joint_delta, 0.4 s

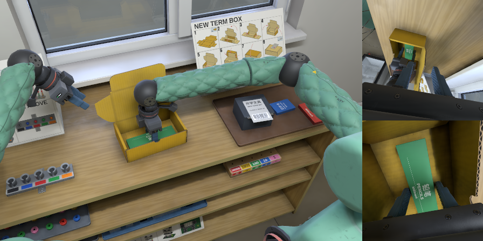R joints 92 3 -93 89 92 -87 -9, 696 263 19, 0 0 -100, -100 -8 0, 56. L joints 115 71 -105 95 129 -81 -61, 750 465 209, 3 -57 -82, 100 9 -2, 40. Torso joints 450. Base. Camera -72 435 901, 65 -24 -72, -34 -94 1

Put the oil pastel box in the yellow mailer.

R533522540522530461529500 L500500500501500500501500 B500500500
